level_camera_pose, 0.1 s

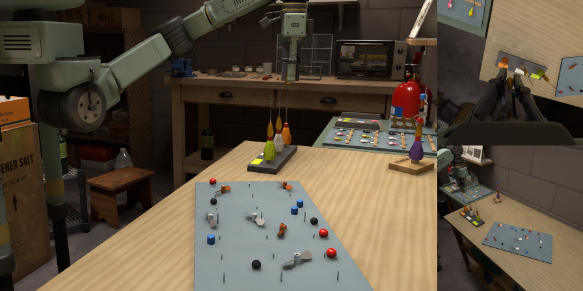R 184 97 1104, -1 100 -1, -5 -1 -100, 13. Base. Camera 310, 0 25 97, 100 0 0
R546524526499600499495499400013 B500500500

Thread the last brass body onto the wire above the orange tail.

R547525530500600500495500400000
